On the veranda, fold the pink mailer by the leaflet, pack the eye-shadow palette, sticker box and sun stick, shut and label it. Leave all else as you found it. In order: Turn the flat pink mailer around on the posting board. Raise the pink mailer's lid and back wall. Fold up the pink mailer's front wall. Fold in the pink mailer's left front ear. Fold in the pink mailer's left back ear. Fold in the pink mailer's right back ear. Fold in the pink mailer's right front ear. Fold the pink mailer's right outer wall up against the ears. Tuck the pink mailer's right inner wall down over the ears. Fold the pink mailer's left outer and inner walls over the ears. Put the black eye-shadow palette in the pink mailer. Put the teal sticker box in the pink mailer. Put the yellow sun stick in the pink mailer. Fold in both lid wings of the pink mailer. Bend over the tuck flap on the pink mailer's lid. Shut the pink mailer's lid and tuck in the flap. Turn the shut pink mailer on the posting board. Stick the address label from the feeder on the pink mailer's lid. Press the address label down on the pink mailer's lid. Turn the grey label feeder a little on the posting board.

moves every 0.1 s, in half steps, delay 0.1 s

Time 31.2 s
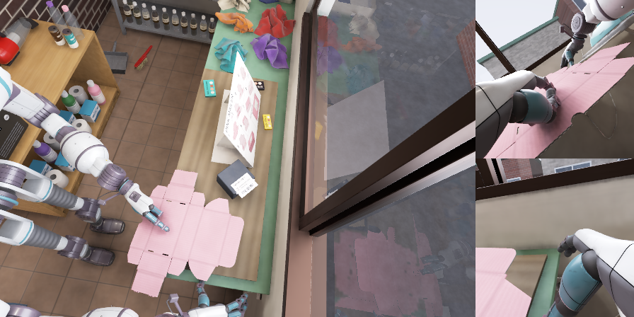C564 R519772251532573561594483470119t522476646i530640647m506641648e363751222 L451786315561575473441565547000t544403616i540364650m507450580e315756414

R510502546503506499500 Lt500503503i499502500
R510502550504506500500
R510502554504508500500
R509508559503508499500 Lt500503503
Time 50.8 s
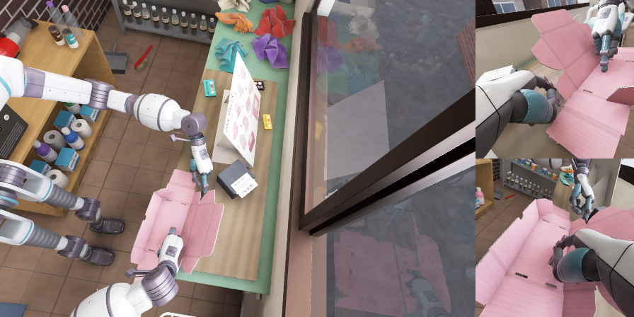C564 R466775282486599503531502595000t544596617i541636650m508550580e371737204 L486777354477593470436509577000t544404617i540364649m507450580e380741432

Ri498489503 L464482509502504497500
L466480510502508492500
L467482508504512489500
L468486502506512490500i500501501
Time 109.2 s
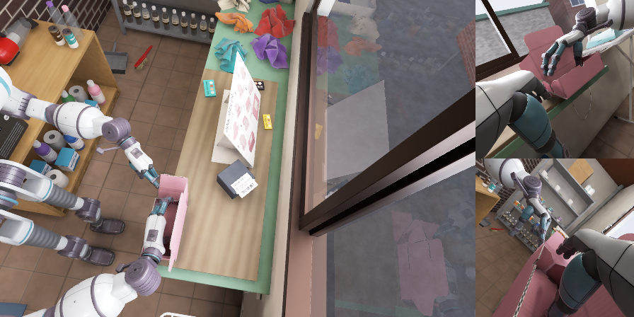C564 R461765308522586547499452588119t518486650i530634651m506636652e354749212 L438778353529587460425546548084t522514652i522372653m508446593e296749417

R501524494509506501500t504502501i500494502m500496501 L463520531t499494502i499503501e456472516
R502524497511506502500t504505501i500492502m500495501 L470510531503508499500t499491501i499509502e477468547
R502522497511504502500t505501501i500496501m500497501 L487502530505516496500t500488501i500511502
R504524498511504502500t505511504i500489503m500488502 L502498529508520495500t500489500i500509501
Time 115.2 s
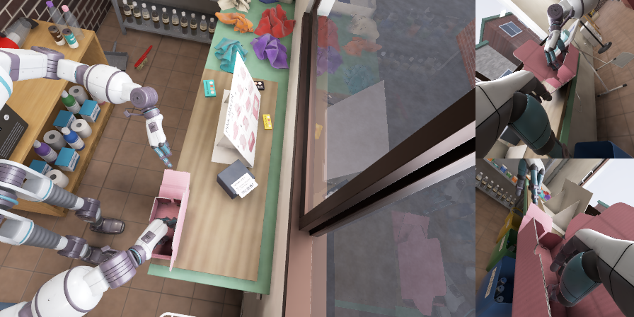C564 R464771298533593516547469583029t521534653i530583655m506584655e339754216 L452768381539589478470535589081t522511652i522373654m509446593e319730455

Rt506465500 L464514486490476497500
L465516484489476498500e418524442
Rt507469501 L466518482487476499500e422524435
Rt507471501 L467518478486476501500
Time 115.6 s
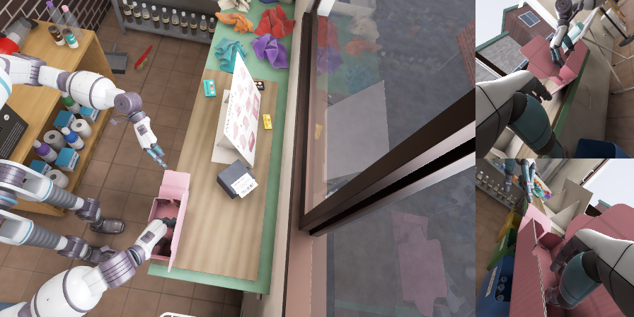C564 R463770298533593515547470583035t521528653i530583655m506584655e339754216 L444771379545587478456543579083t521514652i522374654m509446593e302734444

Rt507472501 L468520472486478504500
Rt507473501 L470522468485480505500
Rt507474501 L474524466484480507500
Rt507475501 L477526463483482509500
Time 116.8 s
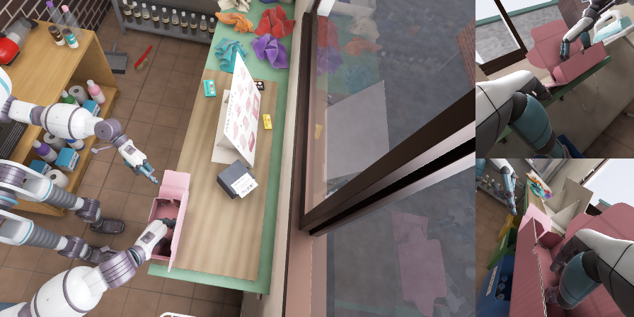C564 R463771297533593515547470583033t522530653i530583655m506584655e339754216 L431785359534587463424548544083t521514652i522374654m509446593e285746411

L531514479492498514500e537530469
Rt507481503 L547504488e548530482
Rt507481503 L543486495501504498500e541518501
Rt507482503 L525466496503508495500e528506519
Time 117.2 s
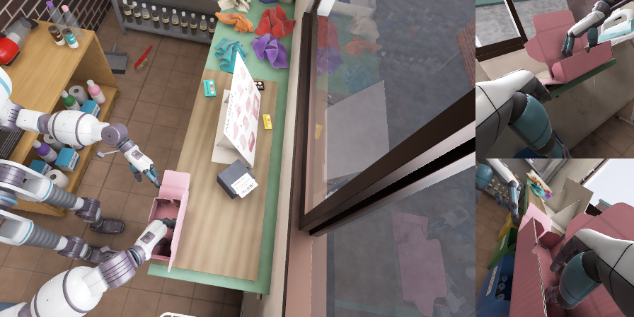C564 R463771297533593515547470583032t522531653i530583655m506584655e339754215 L438788354526587458419543539083t521514652i522374654m509446593e294753405

Rt507482502 L511452490505510491500e517498526
R498532499 L504452481509512489500e514498524
Rt506482502 L508454475514518488500i499494498e528502528
Rt506483502 L512462472517524487500e543502537
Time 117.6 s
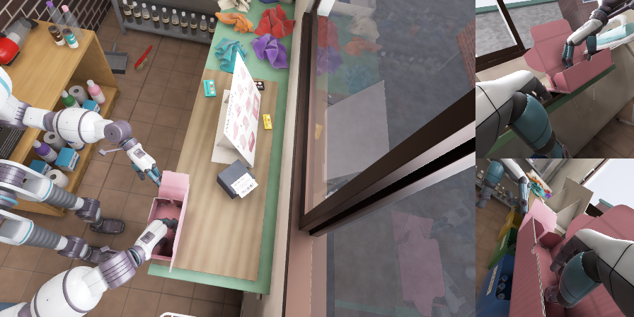C564 R463771297533593515547470583032t522532653i530583655m506584655e339754215 L440779352528587460424546546083t521514652i522375654m509446593e296752409

L516472470519530488500i499494498
L518480473518532490500i500496498
L514490480513522494500
Rt506483501 Li501496499
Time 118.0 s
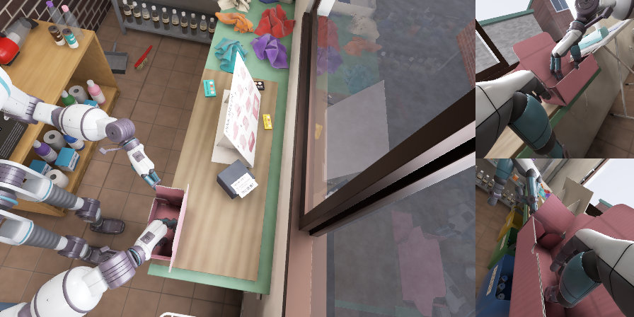C564 R463771297533593515547470583032t522532653i530583655m506584655e339754215 L443772347529590466441544567085t521514652i520372653m509446593e310753419

Rt506484501 L498506503496494502500
L494510515490484506500i501495498
Rt506485502 L491516520485478510500i501497499
L492520518483476509500
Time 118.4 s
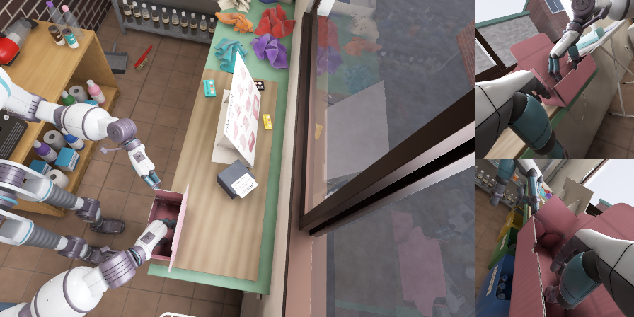C564 R463771297533593515547470583032t522532652i530583655m506584655e339754215 L442773348529589465436545562086t521514652i521368652m509446593e304752416

L494530522485476510500i501499500e453500454
L495538525485480510500i501500500e462500461
Rt505486503 L482534531490486508500i501501501
L465524532t500494501i500503501
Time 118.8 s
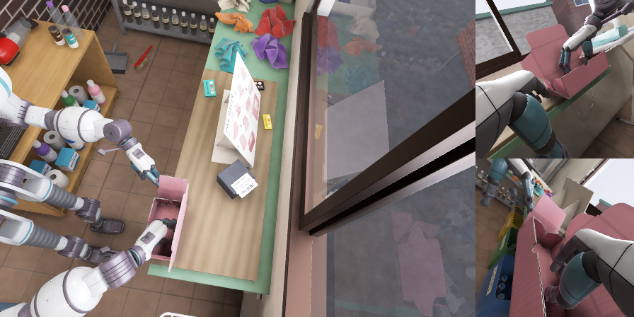C564 R463771297533593515547470583031t522532652i530583655m506584655e339754215 L440779353529587459424547546087t521514652i522368652m509446593e295752409

L467512532503504499500t500491501i499507502
L483506529505514496500t500489501i499509502
L500500528508520495500t500489501i499508501
L507498527506520497500t500489500i500506499
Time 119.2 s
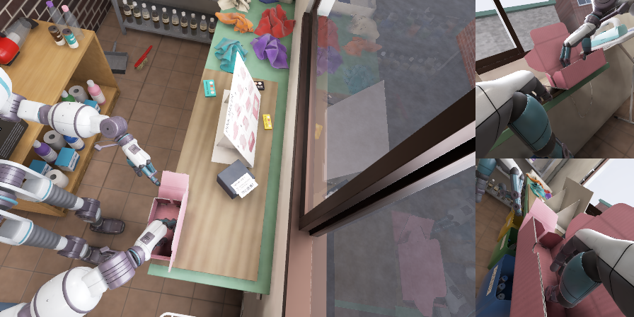C564 R463771297533593515547470583031t521533653i530583655m506584655e339754215 L434781359528587459427547550069t521503653i522381656m509446593e293746420

Rt505486502 L510496527506520497500t500489500i500505498
L513492526508520495500t500489500
L516490524508520495500t500489500i500505499
L521490524508520495500t500490500i500507500e542490543
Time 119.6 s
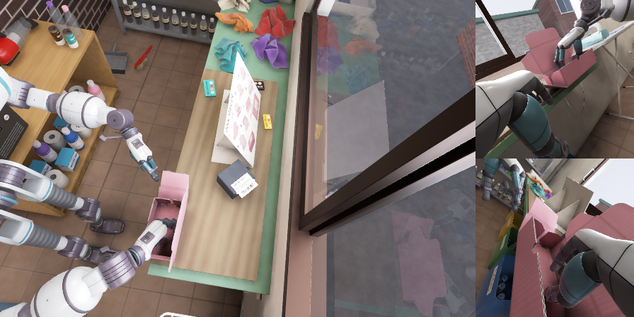C564 R463771297533593515547470583031t521532653i530583655m506584655e339754215 L435779365526588460437546562052t521489653i522388654m509446593e300743432

L523490523508520495500t500491500i500509500
L526488522508520495500t500498500i500510500
Rt504487502 L527488521508520498500t500499500i500511500
L530488520508520498500t500498500i500505500
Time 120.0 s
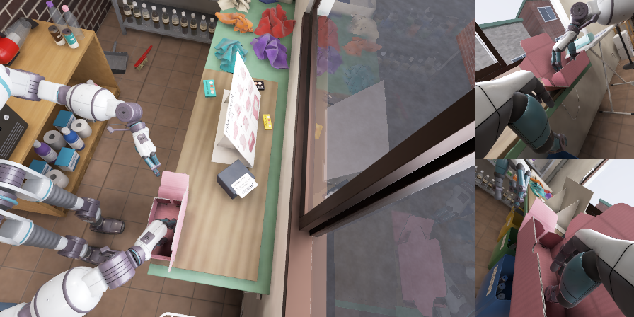C564 R463771297533593515547470583031t521532653i530583655m506584655e339754215 L440777369523589462448545573038t521481653i522400654m509446593e310741440

L531486518508520495500t500502500i499500500
L534486518508518495500t500497500i500503500m500500499
L535486516508518495500t500501500i500501500
L536486514508520495500t500499500i500501500
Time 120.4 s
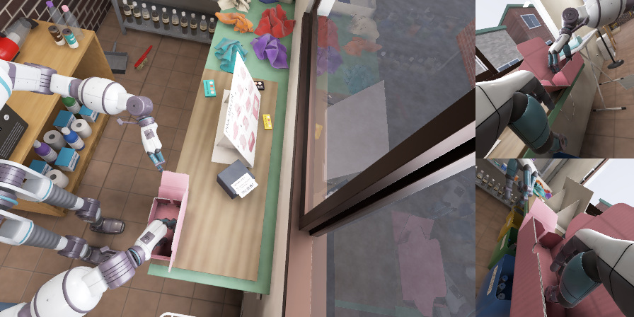C564 R463771297533593515547470583031t521533653i530583655m506584655e339754215 L446773373521591464461542582034t521480653i521405655m509446593e322738447

Rt504487502 L537486512508520495500t501493499i501506499m500500498
L538486511506520497500t500499500i500501500m500500501
L537488508506520497500m500500501
L538488506508520495500t500502500
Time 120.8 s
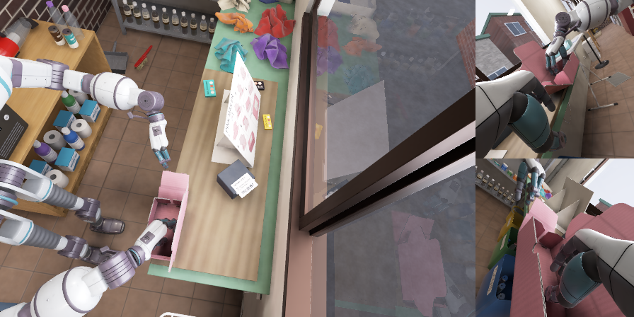C564 R463771297533593515548470583031t521533653i530583655m506584655e339754215 L453770376520592465474539588030t522477653i522407654m509446592e335736451

L539488505508518495500
L538488502508518495500
L537490501508520495500
Rt503488502 L538492499509520496500
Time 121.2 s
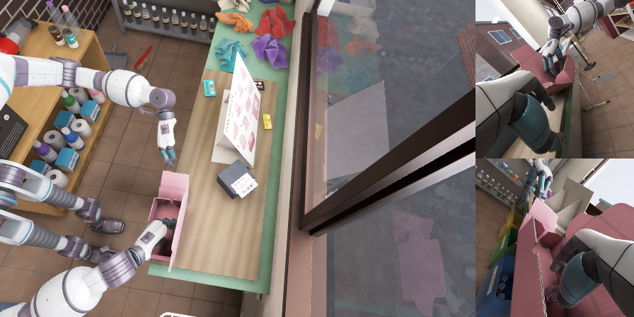C564 R463771297533593515548470583031t521533653i530583655m506584655e339754215 L460767376519593467488535593032t522478653i522406655m509446593e348734453

L537494496508518495500
L535494493508518495500
L531498491508520495500
L530498488508520495500
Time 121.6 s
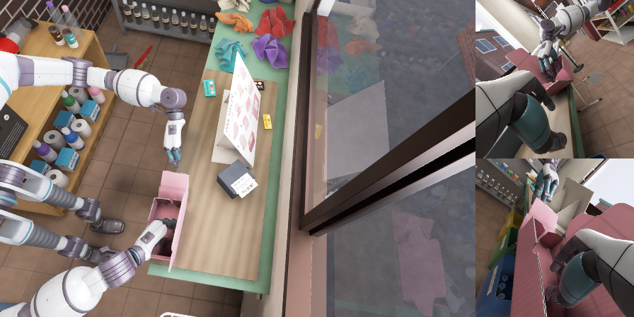C564 R463771297533593515548470583030t521533653i530583655m506584655e339754215 L466765376518594470503530595032t522478653i522406655m509446593e360733452

L521502492505512499500
hold
hold
hold
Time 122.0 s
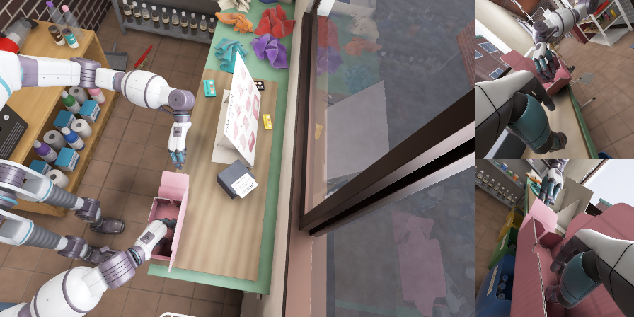C564 R463771297532593515548470583030t521533653i530583655m506584655e339754215 L470765374517594472510527596032t522478653i522406655m509446593e364732451

L503502499
Rt504488502
L505502499
L505504499
L505504499
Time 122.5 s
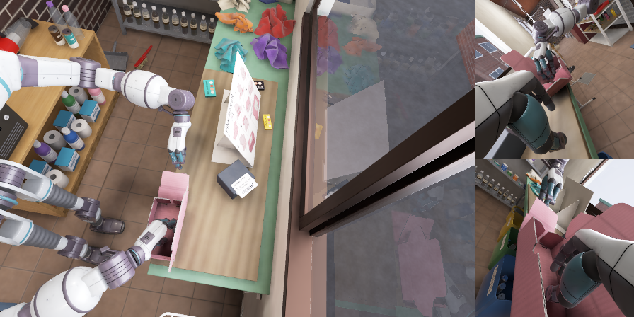C564 R463771297533593515548470583030t521533653i530583655m506584655e339754215 L470765374517594472510527596032t522478653i522406655m509446593e364732451

hold
hold
hold
L500508477500502500500
L496510456
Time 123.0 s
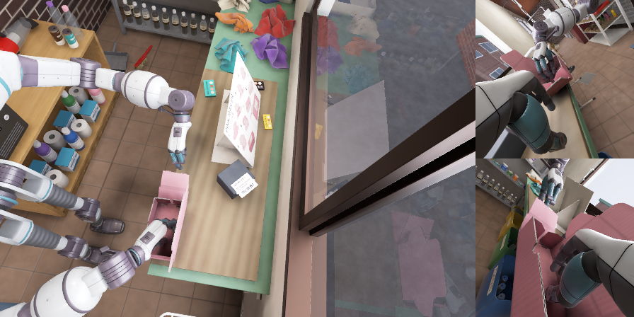C564 R463771297533593515548470583031t521533653i530583655m506584655e339754215 L470766373517594472510527596032t522478653i522406655m509446593e365733451

L497500447
L499480451
L500470453
Rt504488502 L499470455
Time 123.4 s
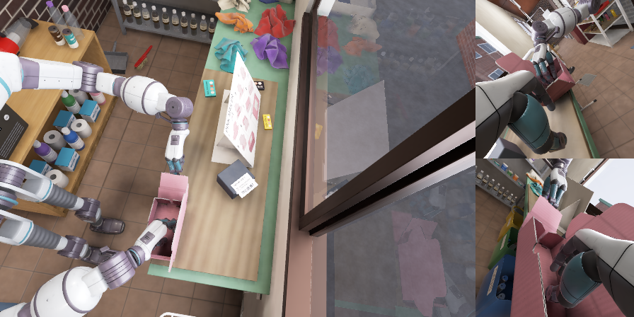C564 R463771297533593515548470583030t521533653i530583655m506584655e339754215 L468762362517594472511527596032t522478653i522406655m509446593e367735448

L498474452
L499476451
L498480448
L498484448
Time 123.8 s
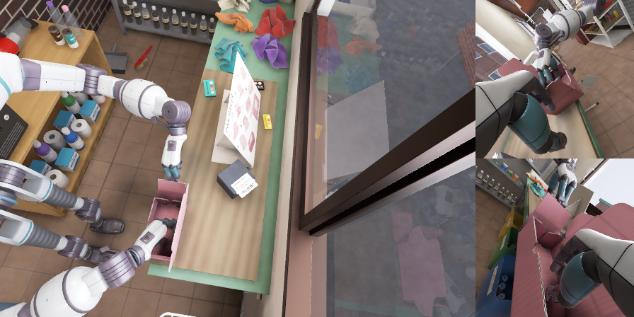C564 R463771297533593515548470583030t521533653i530583655m506584655e339754215 L467757352517594472511527596032t522478653i521406654m509446593e371736445

L499490446497500501500
Rt505488502 L499496446490502501500e506524466
L500500449478504501500e495532457
L500502453469506501500
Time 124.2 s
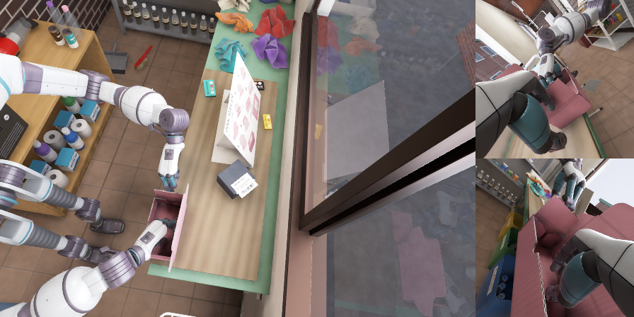C564 R463771297533593515548470583030t521533653i530583655m506584655e339754215 L466755341516592465512533593032t522478653i522406655m509446593e372740438

L497510459467508497500
L492520463471508494500
L490526466479508492500
L488528465486506492500i499496501
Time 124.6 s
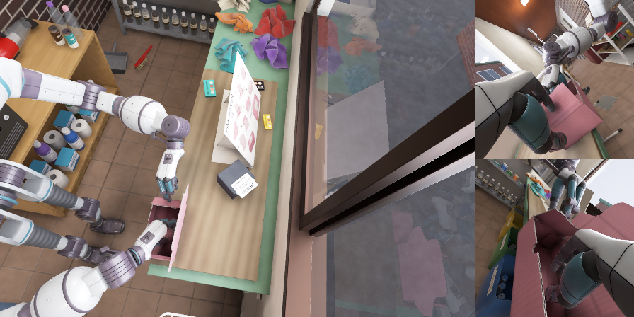C564 R463771297533593515548470583031t521533653i530583655m506584655e339754215 L464757333517583446518551584031t522478653i522409654m509446593e367747431

L494524464501500494500i499495501
L500520465513496498500
L503512479
L502508492504500500500
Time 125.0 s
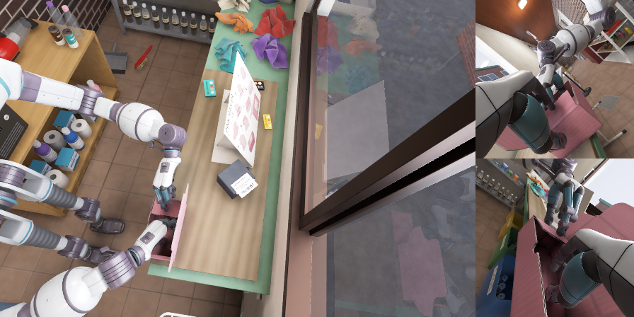C564 R463771297533593515548470583030t521533653i530583655m506584655e339754215 L463761326519584449519548586033t522478653i521404655m509446593e367749428

L503504499503500499500
Li500501499
hold
Li500502499
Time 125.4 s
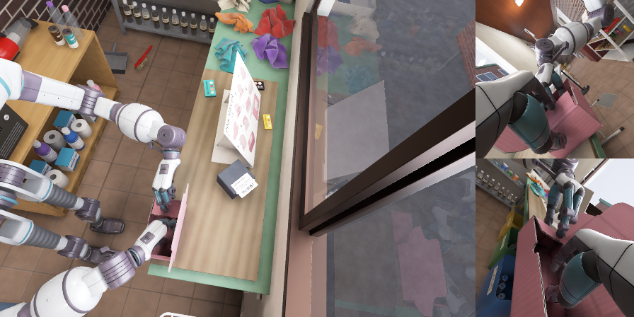C564 R463771297533593515548470583030t521533653i530583655m506584655e339754215 L463761326520584450519547586033t522478653i521404654m509446593e367748428

hold
L503504495509498501500i500503500
L499504486523494500500
L499504478533490499500t499498500
L499506478536490498500t500497500i500502500
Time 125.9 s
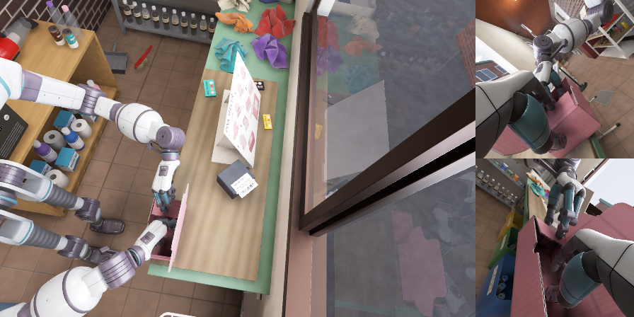C564 R463771297533593515548470583030t521533653i530583655m506584655e339754215 L462761325521589459517538591032t522478653i521406654m509446593e370747429

L503508483536490498500t500490499i501509499m500500498
L505512487536490498500t502480497i503518497m500501496
L505516491536490498500t503470493i504527494e538496483
L505522491535492500500i503520495m500500496e535500476
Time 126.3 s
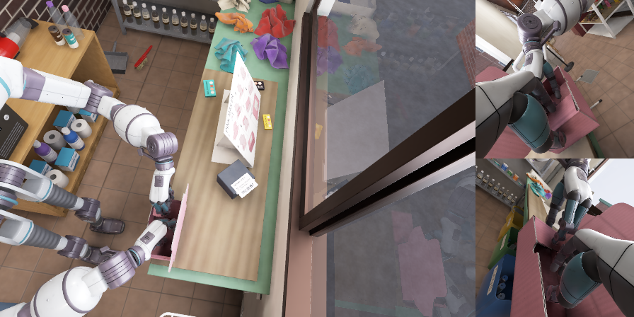C564 R463771297533593515547470583031t521533653i530583655m506584655e339754215 L463763324525596485510513599021t522473653i523418653m509446590e378744428

L503526490529494498500t502471493i502515496m500500496
L503532490521496501500t502479496i501506499m500500496
L501534494511498502500t502480496m500500496
L502524497t503486497i500499501m500500496
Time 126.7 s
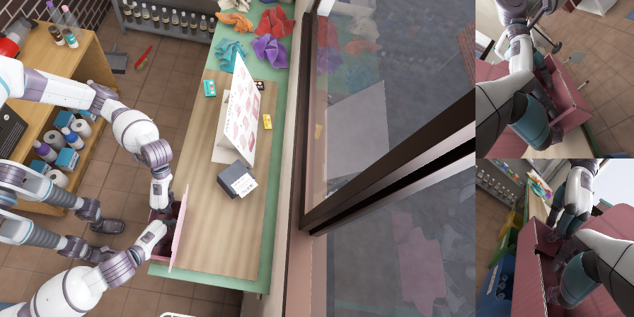C564 R463771297533593514547471583032t519531653i530583655m506584655e339754215 L463767325527596504506494600005t521464652i525431650m509446585e382744425

Rt507491503 L502514501t503488497i500499500m500500496
Rt508491503 L502510504497500501500t503490498i500498501m500499497
L502510504t503483495i501507497
L503508506495502501500t504481494i502512496m500498498
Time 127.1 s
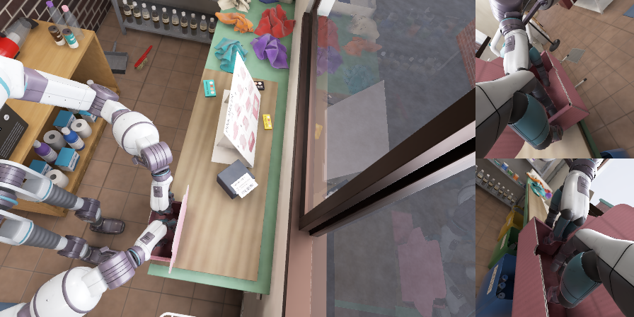C564 R463771297533593514547471583031t519532654i530583655m506584655e339754215 L463768325527596504505494600006t520463652i525427651m509446580e381744426

L502508508t504476493i503518494
Rt509491502 L504508509495502501500
Rt509491501 L503508511495502501500t504479494i503520493
L503510511495502501500
